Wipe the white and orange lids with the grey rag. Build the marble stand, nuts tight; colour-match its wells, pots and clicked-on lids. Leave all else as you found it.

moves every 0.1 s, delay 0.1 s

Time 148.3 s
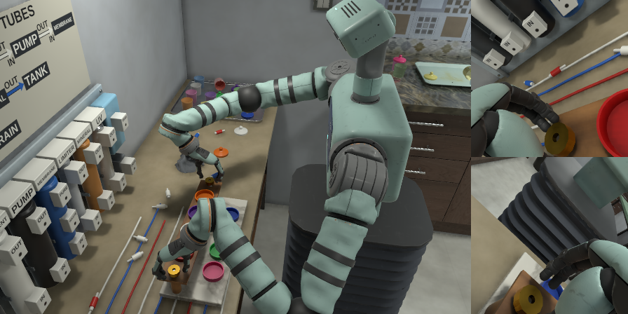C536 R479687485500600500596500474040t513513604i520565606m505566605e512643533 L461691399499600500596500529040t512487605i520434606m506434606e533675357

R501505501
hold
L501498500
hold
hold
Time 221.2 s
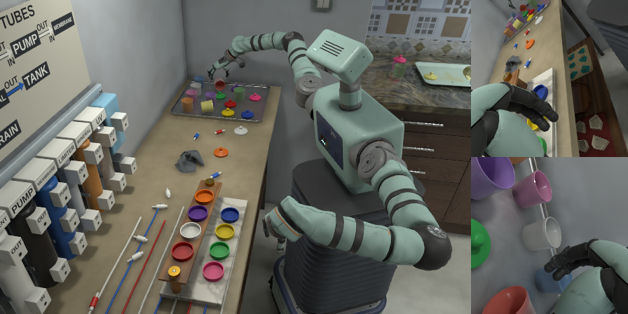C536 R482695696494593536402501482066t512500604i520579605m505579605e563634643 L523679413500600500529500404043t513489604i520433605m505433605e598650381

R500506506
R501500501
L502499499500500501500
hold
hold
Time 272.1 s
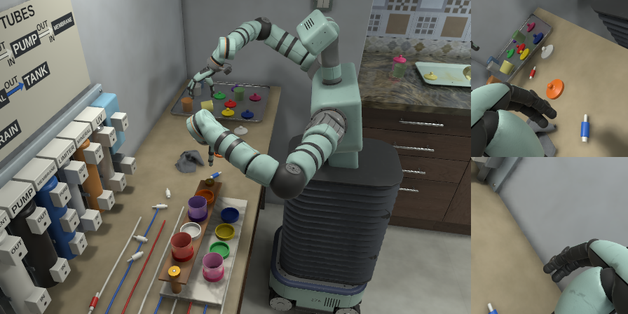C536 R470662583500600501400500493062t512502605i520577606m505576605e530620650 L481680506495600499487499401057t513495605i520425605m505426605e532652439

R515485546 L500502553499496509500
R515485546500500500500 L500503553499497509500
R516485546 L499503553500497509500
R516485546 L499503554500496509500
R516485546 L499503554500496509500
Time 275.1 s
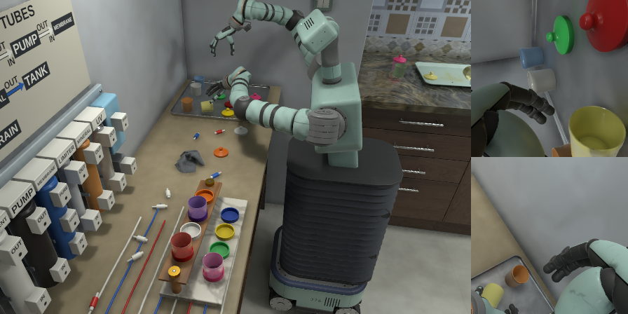C536 R488645643500600500400500494062t512502605i520577606m505576605e569623686 L473697643428568485520500402066t513500604i520421605m505421605e511663553

R501498497 L500498496
hold
hold
hold
L501499498500504500500
L500500498500507500500
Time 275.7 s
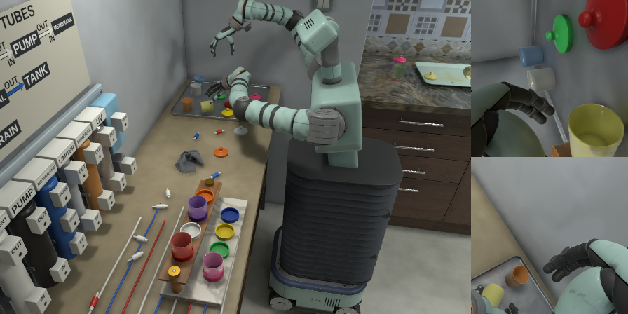C536 R488645642500600500400500494062t512502605i520577606m505576605e569623685 L472697643428568485520500402066t513500604i520421605m505421605e510663552

L500505498
L501510498
R501498499 L501514499
L501516499
L501513498e501504501
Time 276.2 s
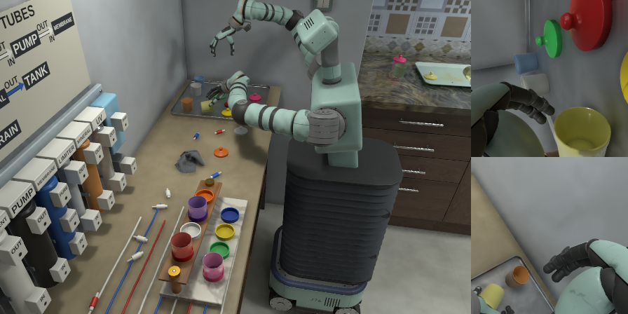C536 R488645642500600500400500494062t512502605i520577606m505576605e569623685 L472702643427568490514500401066t513500604i520421605m505421605e509666551

L502508498e501499501
L501503498e501499501
hold
hold
hold
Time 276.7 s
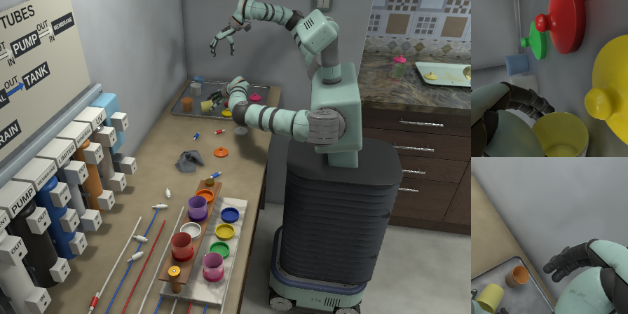C536 R488645642500600500400500494062t512502605i520577606m505576605e569623685 L472707642427568490514500401066t513500604i520421605m505421605e509667551

L501498499t500494500i500506500m500506500
Lt500489500i500511500m500511500
Lt500495500i500502500m500502500
Li500501500m500501500
Lt500496500i500504500m500504500
Lt500496500i500504500m500504500
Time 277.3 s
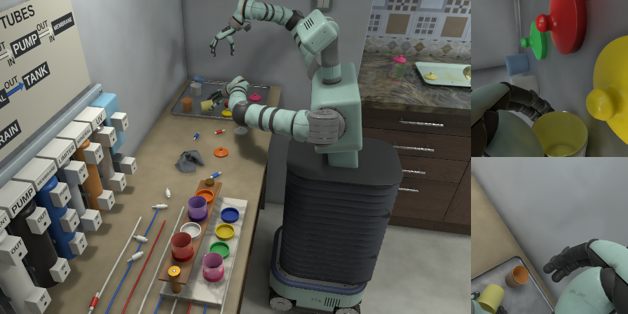C536 R488645642500600500400500494062t512502605i520577606m505576605e569623685 L472707642427568490514500401053t513493604i520427605m505427605e510666551

Lt500499500i500501500m500502500
Lt500499500i500501500m500501500
Lt500494500i500503500m500503500
Lt500489499i499506500m500505499
Lt501487499i499507500m500506499
hold
Lt501487499i500507500m500507499
Li500507499
Lm500506499
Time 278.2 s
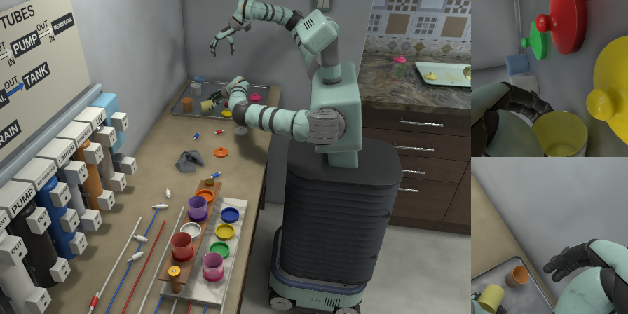C536 R488645642500600500400500494062t512502605i520577606m505576605e569623685 L472707642427568490514500401046t513490605i520431606m505432605e510666551

hold
hold
L502490498500501500500
L503481495499501499500
L507479484495504499500
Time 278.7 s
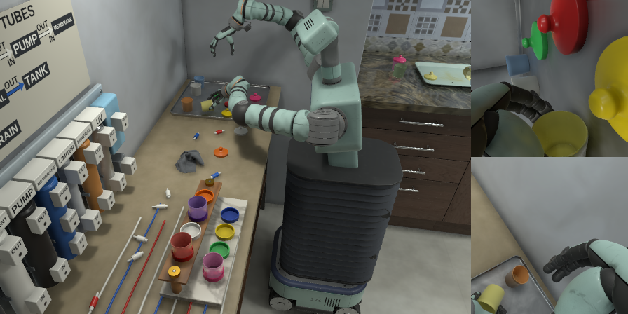C536 R488645642500600500400500494062t512502605i520577606m505576605e569623685 L472705642427568490514500401046t513490605i520431605m505432605e509666550

L513481472491507498500
L517486462488509497500
L520490456485511496500e482485467
L521493453484512495500e484483467
L521494452483512495500
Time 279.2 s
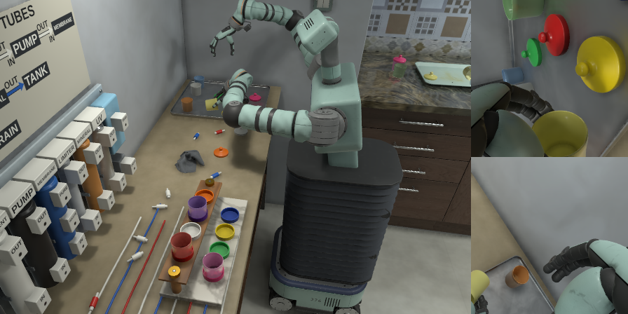C536 R488645642500600500400500494062t512502605i520577606m505576605e569623685 L479697627429569488499482402046t513490605i520431605m505432605e500659537

L520494451483512495500
L519494450483513494500
L518495450483513494500
L517494450483512494500
L517494450483512494500
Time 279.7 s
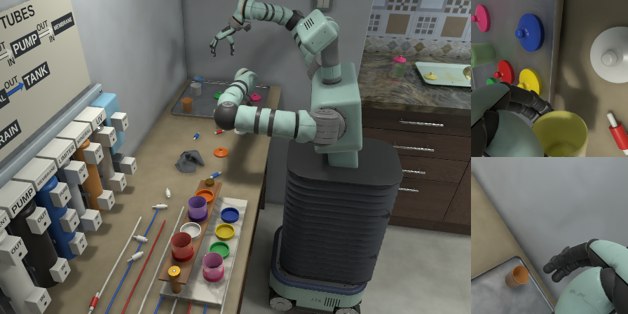C536 R488645642500600500400500494062t512502605i520577606m505576605e569623686 L490695600432571484473455415046t513490605i520431605m505432605e495650518

L516495449483513493500
L514494449483513493500
L512494449484513493500
L511495448484513493500
L511495448483514493500
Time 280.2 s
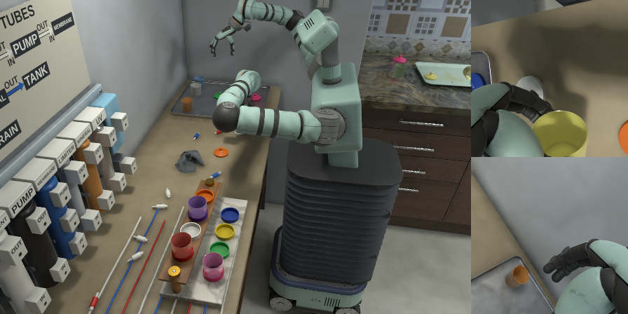C536 R488645642500600500400500494062t512502605i520577606m505576605e569623686 L497693576434573480451438439046t513490605i520431605m505432605e495642501

L510494448483514493500
L508494448484513493500
L506494448484513492500e510495470
L505494448483514492500
L504495447484514492500
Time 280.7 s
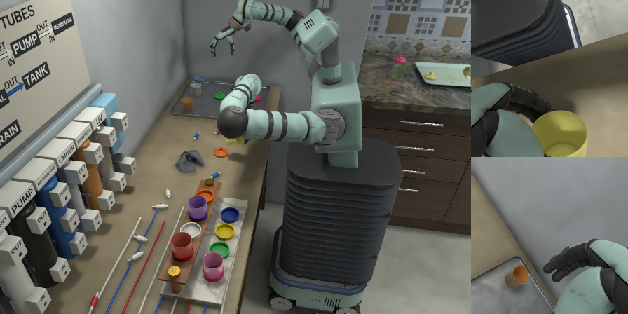C536 R488645642500600500400500494062t512502605i520577606m505576605e569623686 L503690545438574475429433478046t513490605i520431605m505432605e499636483

L503495447484514492500
L502495448484514492500
L501494448485513492500
L499494448485513491500
L497495448485514491500
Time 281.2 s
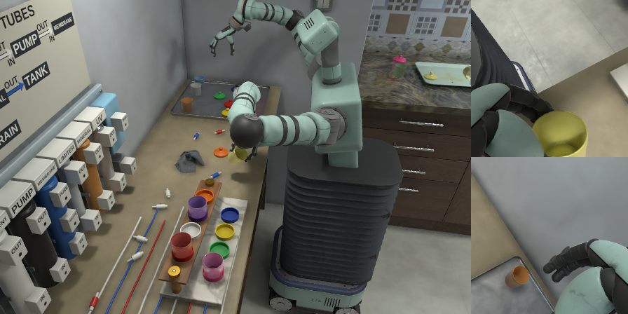C536 R488645642500600500400500494062t512502605i520577606m505576605e569623686 L504688516442575470419444517046t513490605i520431605m505432605e510632465

L496495448485514492500e526489477
L495494448485514492500e528486479
L494494449485514491500e528490479
L492494449486514491500e528494481
L491495449486513491500e528497481
